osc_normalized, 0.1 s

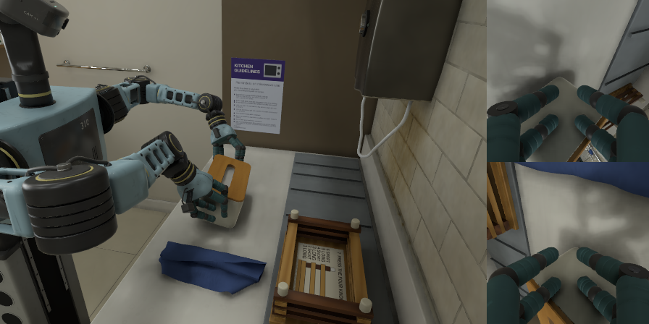R 434 48 90, 47 29 -83, -87 -1 -49, 18, tips 19 -17 131, 19 17 131, -19 18 131, -19 -16 130. L 434 316 87, 45 -49 -74, 85 0 52, 18, tips 19 17 131, 19 -17 131, -19 -18 131, -19 16 131. Base. Camera 576 -615 563, -11 89 -45, 99 13 2

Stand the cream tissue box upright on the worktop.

[-0.008, 0.002, -0.013, -0.001, -0.095, -0.001, 0.68, 0.000, 0.000, 0.000, 0.000, 0.000, 0.000, 0.000, 0.000, 0.000, 0.000, 0.000, 0.000, -0.010, 0.000, -0.014, 0.007, -0.101, 0.000, 0.68, 0.000, 0.000, 0.000, 0.000, 0.000, 0.000, 0.000, 0.000, 0.000, 0.000, 0.007, -0.002, 0.000, 0.000, 0.000]
